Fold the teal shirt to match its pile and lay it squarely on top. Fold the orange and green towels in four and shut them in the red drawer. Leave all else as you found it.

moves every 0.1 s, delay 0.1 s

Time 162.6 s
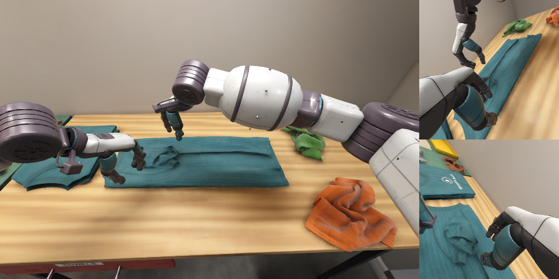C542 R467602375500600500442500582042t521527653i530589654m506589655e593562323 L439606332500600500448500415039t521472653i530412655m506412654e332558243 E500541

R484501500495509498500 L495500498
R480502500494511498500e472495510 L494500498
R479503500493513498500e469494510 L494500498
R480504499493514498500 L495499497
R482505500494513498500 L496499497
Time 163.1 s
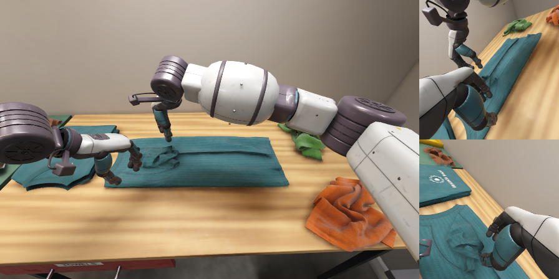C542 R458603374502599488460511591044t521526653i530590654m506590655e581560327 L437605331500600500448500415039t521472653i530412655m506412654e331556240 E500541

R484507500494513498500 L496500497
R485507500494513498500 L495500498
R485508499493513499500 L495500498
R486509499493513499500 L495500498
R488510500494513498500 L496500497
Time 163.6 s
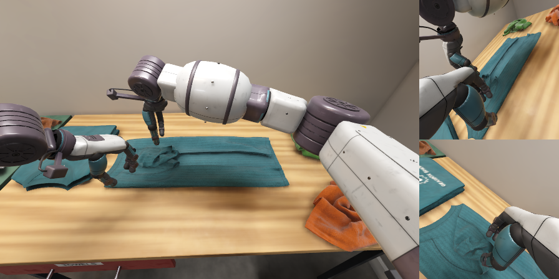C542 R449607373500597475483524596044t521526653i530590654m506590655e566561330 L434605330500600500448500415039t521472653i530412655m506412654e330554237 E500541

R489510500494513498500 L496500497
R490511499493513498500e479502501 L497500497
R492512499493513498500 L497500498
R494513500494512498500 L497500498
R495515499496508499500 L496500498
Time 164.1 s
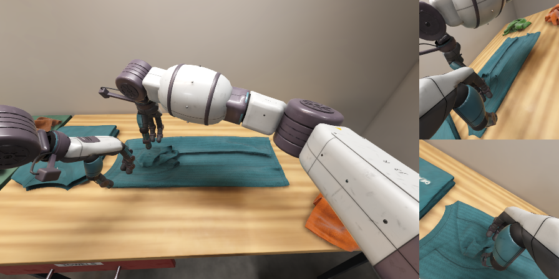C542 R444612372496593464508536593044t521526653i530590654m506590655e555563330 L432605328500600500448500415039t521472653i530412655m506412654e329552234 E500541

R495518499498504499500 L497500497
R496523499499502500500 L498500497
R496527498 L498500498
R498524499e499508498 L498500499
R499518499e500505498 L498500499
